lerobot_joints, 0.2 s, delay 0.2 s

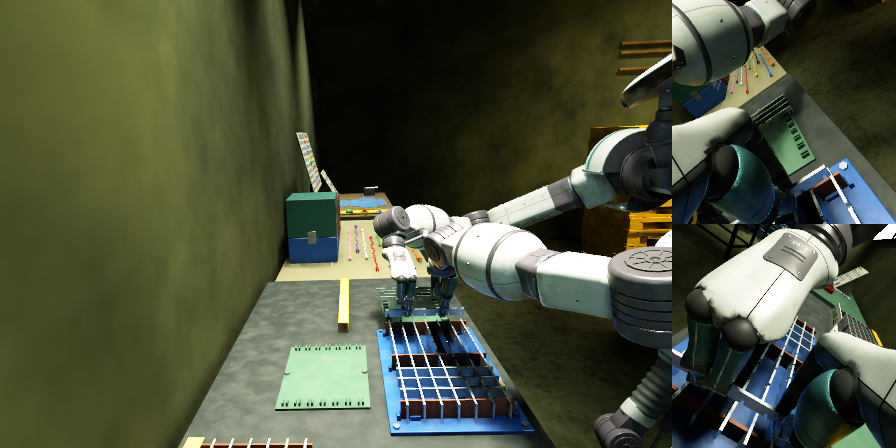R joints 79 32 -53 90 90 -75 -46, 728 -34 85, 0 7 -100, 0 100 7, 0, tips 21 49 152, 25 66 154, 9 55 79. L joints 97 39 -85 106 96 -51 -31, 629 -35 86, 1 -7 -100, 0 100 -7, 0, tips 22 -50 153, 25 -67 155, 9 -56 79. Torso joints 479. Base. Camera 869 1078 558, 3 -98 -20, -100 -3 -4
{"right_j1.pos": 78.8, "right_j2.pos": 32.4, "right_j3.pos": -53.4, "right_j4.pos": 89.8, "right_j5.pos": 89.6, "right_j6.pos": -75.4, "right_j7.pos": -45.7, "right_grip.pos": 0, "right_thumb_x.pos": 21.5, "right_thumb_y.pos": 49.2, "right_thumb_z.pos": 151.9, "right_index_x.pos": 24.9, "right_index_y.pos": 66.3, "right_index_z.pos": 154.0, "right_middle_x.pos": 8.9, "right_middle_y.pos": 55.1, "right_middle_z.pos": 79.1, "left_j1.pos": 96.8, "left_j2.pos": 39.2, "left_j3.pos": -84.6, "left_j4.pos": 105.9, "left_j5.pos": 96.0, "left_j6.pos": -51.5, "left_j7.pos": -31.1, "left_grip.pos": 0, "left_thumb_x.pos": 21.6, "left_thumb_y.pos": -49.8, "left_thumb_z.pos": 152.8, "left_index_x.pos": 25.0, "left_index_y.pos": -67.0, "left_index_z.pos": 154.6, "left_middle_x.pos": 8.8, "left_middle_y.pos": -56.0, "left_middle_z.pos": 78.9, "t1.pos": 479.0, "forward.pos": 0.0, "left.pos": 0.0, "turn_left.pos": 0.0}

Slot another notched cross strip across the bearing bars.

{"right_j1.pos": 80.5, "right_j2.pos": 24.1, "right_j3.pos": -56.7, "right_j4.pos": 87.7, "right_j5.pos": 84.7, "right_j6.pos": -72.9, "right_j7.pos": -40.0, "right_grip.pos": 0, "right_thumb_x.pos": 26.5, "right_thumb_y.pos": 82.4, "right_thumb_z.pos": 135.7, "right_index_x.pos": 31.8, "right_index_y.pos": 32.9, "right_index_z.pos": 135.6, "right_middle_x.pos": 8.9, "right_middle_y.pos": 55.1, "right_middle_z.pos": 78.9, "left_j1.pos": 94.9, "left_j2.pos": 49.2, "left_j3.pos": -82.4, "left_j4.pos": 107.7, "left_j5.pos": 102.4, "left_j6.pos": -54.3, "left_j7.pos": -41.2, "left_grip.pos": 0, "left_thumb_x.pos": 26.3, "left_thumb_y.pos": -86.3, "left_thumb_z.pos": 134.9, "left_index_x.pos": 31.8, "left_index_y.pos": -31.9, "left_index_z.pos": 135.9, "left_middle_x.pos": 8.8, "left_middle_y.pos": -56.1, "left_middle_z.pos": 78.9, "t1.pos": 480.3, "forward.pos": 0.0, "left.pos": 0.1, "turn_left.pos": 0.0}
